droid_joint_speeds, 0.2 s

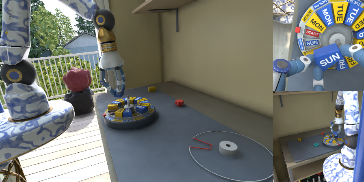R joints 19 9 -24 121 6 49 -11, 338 -240 148, 3 -1 -100, 82 -58 3, 33, tips 0 -13 146, 41 23 147, -12 7 147. Torso joints 489. Base. Camera 44 -767 318, 57 77 -29, 78 -62 -10

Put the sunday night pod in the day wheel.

[-0.01, 0.01, -0.20, 0.47, 0.06, -0.47, 1.02, 0.87, 0.000, 0.000, 0.000, 0.000, 0.000, 0.000, 0.000, 0.000, 0.000, 0.000, 0.000, 0.000, 0.00]
